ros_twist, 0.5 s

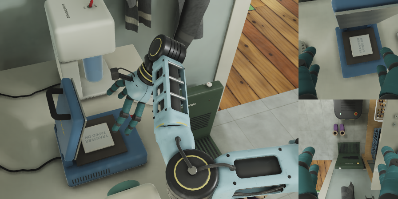R 285 3 483, 0 0 -100, 0 100 0, 112, tips 19 -66 131, 19 66 131, -19 66 131, -19 -66 131. L 455 542 268, 11 52 -85, 98 -18 2, 111, tips 19 64 131, 19 -64 131, -19 -64 131, -19 64 131. Camera -97 702 927, 62 -28 -73, -37 -93 4

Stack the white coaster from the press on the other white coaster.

right_twist: {linear: {x: 0.000, y: 0.000, z: 0.000}, angular: {x: 0.00, y: 0.00, z: 0.00}}
right_gripper: {position: 0.112}
right_thumb: {thumb_x: 0.000, thumb_y: 0.000, thumb_z: 0.000}
right_index: {index_x: 0.000, index_y: 0.000, index_z: 0.000}
right_middle: {middle_x: 0.000, middle_y: 0.000, middle_z: 0.000}
right_ring: {ring_x: 0.000, ring_y: 0.000, ring_z: 0.000}
left_twist: {linear: {x: 0.095, y: 0.030, z: -0.127}, angular: {x: 0.40, y: -0.02, z: 0.23}}
left_gripper: {position: 0.085}
left_thumb: {thumb_x: 0.000, thumb_y: -0.019, thumb_z: 0.001}
left_index: {index_x: 0.000, index_y: 0.019, index_z: 0.002}
left_middle: {middle_x: 0.000, middle_y: 0.019, middle_z: 0.002}
left_ring: {ring_x: 0.000, ring_y: -0.020, ring_z: 0.002}
